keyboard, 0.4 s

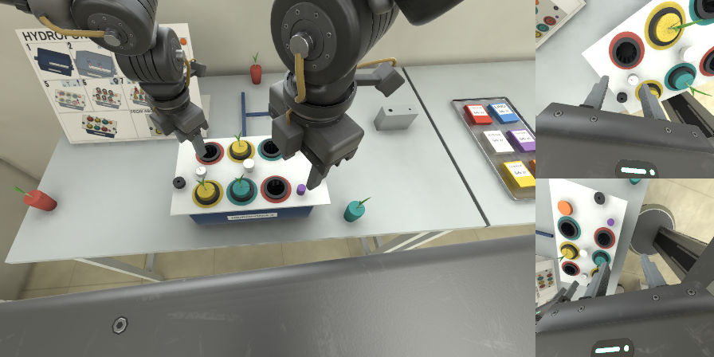R 50 303 191, 0 100 0, 54 0 -84, 52. L -170 423 326, 0 100 0, 77 0 -64, 53. Base. Camera 1445, 0 87 49, 100 0 0

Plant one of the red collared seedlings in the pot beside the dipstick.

B 17 0 2.7
